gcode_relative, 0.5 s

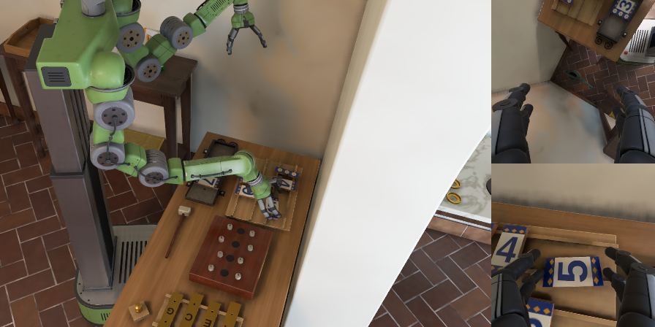R 616 -161 845, 55 -7 -83, -18 -98 -4, 98, tips 18 -57 147, 18 57 147, -18 57 147, -18 -57 147. L 547 426 1162, 19 -17 -97, -98 -9 -18, 126, tips 18 74 147, 18 -74 147, -18 -74 147, -18 74 147. Base. Camera 268 -1269 2209, 14 69 -71, 99 -11 8

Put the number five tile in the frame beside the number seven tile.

T1 G91 G1 X0.0 Y0.0 Z0.0 A0.0 B0.0 C0.0 S98.8
T1 M100 (middle) 0.0 -26.9 -0.2
T1 M100 (ring) 0.0 26.3 -0.1
